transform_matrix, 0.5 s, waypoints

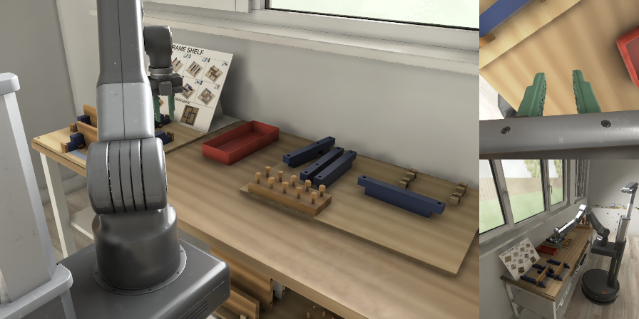R 490 407 157, -1 1 -100, 89 -46 -1, 31. Base. Camera -301 -527 609, 69 57 -44, 63 -78 0
matrix: 0.461 0.888 -0.006 0.490 0.888 -0.461 0.005 0.407 0.002 -0.008 -1.000 0.157; gripper: 0.031
base: 0.000 0.000 0.000

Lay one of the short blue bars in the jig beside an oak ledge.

matrix: 0.770 0.638 -0.002 0.575 0.638 -0.770 0.003 0.235 0.000 -0.004 -1.000 0.138
